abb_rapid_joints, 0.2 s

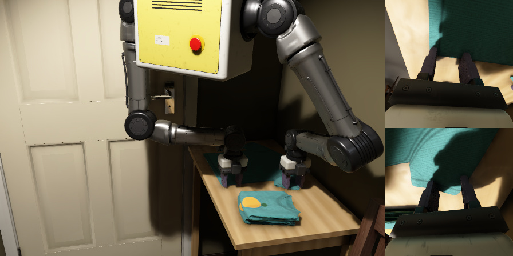R joints -7 41 -38 107 26 -75 -3, 265 -272 798, 0 0 -100, 70 -71 0, 42. L joints -9 0 -61 93 -8 -89 106, 148 -82 797, 0 0 -100, 70 -71 0, 42. Torso joints 682. Base. Camera -854 -531 1438, 79 49 -37, 53 -85 2
T_ROB_R: MoveAbsJ [-7.4,40.7,-38.4,106.9,26.1,-75.0,-3.1], vmax, fine, tool0;
T_ROB_R: g_MoveTo 42.3;
T_ROB_L: MoveAbsJ [-9.1,-0.4,-61.2,92.8,-8.0,-88.9,105.7], vmax, fine, tool0;
T_ROB_L: g_MoveTo 42.5;
Set_torso [682.4];
Set_base [0.0,0.0,0.0];

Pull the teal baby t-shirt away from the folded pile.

T_ROB_R: MoveAbsJ [-7.3,40.5,-38.5,106.3,26.0,-74.6,-3.3], vmax, fine, tool0;
T_ROB_L: MoveAbsJ [-9.1,-0.3,-61.1,92.5,-8.0,-88.5,105.7], vmax, fine, tool0;
